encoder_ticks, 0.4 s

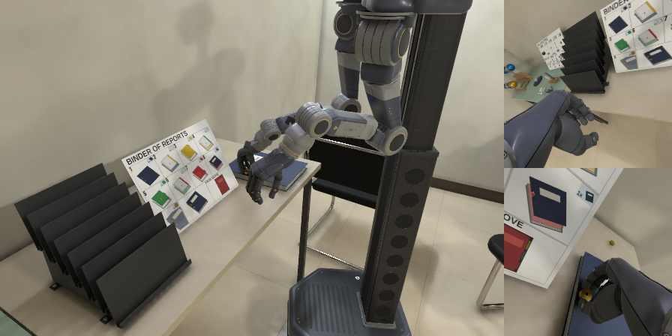R joints 41 2 -57 72 -34 -54 68, 451 -197 43, 0 0 -100, 81 -59 0, 16, tips 14 32 123, 21 63 125, 4 63 125, -13 58 122, -28 60 109. L joints 55 -20 -21 126 6 -72 -22, 343 302 241, 0 0 -100, -97 -26 0, 20, tips 15 -29 124, 21 -64 126, 4 -64 125, -12 -65 122, -28 -67 109. Torso joints 759. Base. Camera 296 1095 739, 9 -88 -47, -100 -10 -1
2516,2070,1398,2866,1662,1435,2827,16,14,32,123,21,63,125,4,63,125,-13,58,122,-28,60,109,2669,1818,1807,3476,2116,1229,1800,20,15,-29,124,21,-64,126,4,-64,125,-12,-65,122,-28,-67,109,759,0,0,2048

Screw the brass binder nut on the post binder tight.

2441,2157,1331,2820,1701,1278,3072,0,18,56,114,20,47,120,5,54,122,-13,58,122,-28,59,109,2669,1815,1809,3478,2117,1231,1797,19,15,-30,124,21,-65,126,4,-64,125,-13,-65,122,-28,-67,109,760,0,0,2048
